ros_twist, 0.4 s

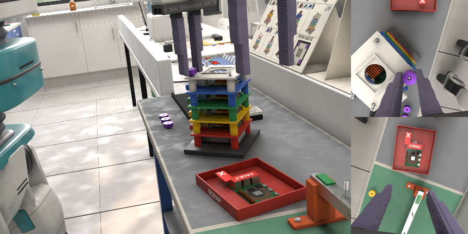R 601 -265 248, 0 0 -100, 91 42 0, 64. L 484 11 193, 0 0 -100, -82 -57 0, 24. Base. Camera 510 -901 379, -7 95 -30, 99 4 -11

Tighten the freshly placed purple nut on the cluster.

right_twist: {linear: {x: 0.000, y: 0.000, z: 0.000}, angular: {x: 0.00, y: 0.00, z: 0.00}}
right_gripper: {position: 0.064}
left_twist: {linear: {x: 0.000, y: 0.000, z: 0.002}, angular: {x: 0.00, y: 0.00, z: -0.11}}
left_gripper: {position: 0.039}
cmd_vel: {linear: {x: 0.000, y: 0.000}, angular: {z: 0.000}}
